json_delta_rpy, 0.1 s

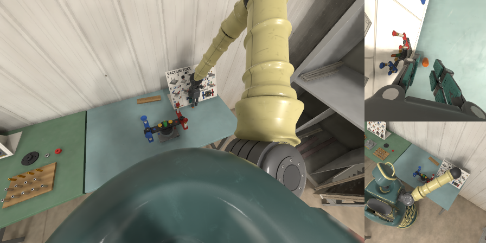R 630 -483 60, 0 0 -100, -99 16 0, 34. Base. Head -33 57. Camera 110 -39 809, 46 -30 -84, -54 -84 0

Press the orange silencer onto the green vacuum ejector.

{}
